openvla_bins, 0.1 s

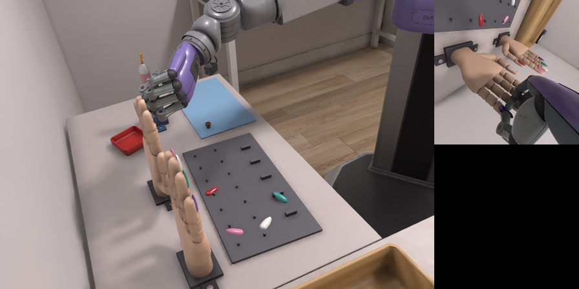R -137 -68 661, -92 39 1, 30 72 -63, 0, tips 18 37 104, 20 55 102, 7 33 78, -8 30 70, -17 30 62. Base. Camera 1312, -11 -78 -61

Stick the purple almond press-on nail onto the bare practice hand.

129 128 128 128 128 128 0 128 128 128 128 128 128 128 128 128 128 128 128 128 128 128 128 128 128
